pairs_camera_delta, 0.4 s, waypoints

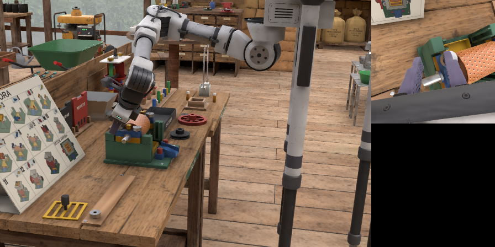R -215 7 1499, -39 58 72, 28 -66 69, 35. Base. Camera 1399, 2 -95 -30

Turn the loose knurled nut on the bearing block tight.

position x=-7 y=+0 z=+22 rotation rx=-1.2 ry=+0.2 rz=-0.4 grip=-1 | base forward=+0 left=+0 turn_left=+0.0
